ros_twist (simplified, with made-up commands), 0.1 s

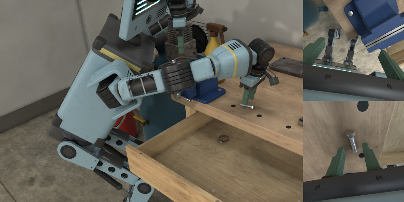R 600 -254 198, -19 15 -97, -59 -81 -1, 36. L 362 -56 359, 0 0 -100, 0 -100 0, 110. Camera 428 -1590 947, -13 87 -48, 99 8 -12

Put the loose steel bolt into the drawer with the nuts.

right_twist: {linear: {x: -0.003, y: 0.003, z: -0.062}, angular: {x: 0.01, y: 0.02, z: -0.15}}
right_gripper: {position: 0.036}
left_twist: {linear: {x: 0.001, y: 0.000, z: 0.000}, angular: {x: 0.00, y: 0.00, z: 0.00}}
left_gripper: {position: 0.110}
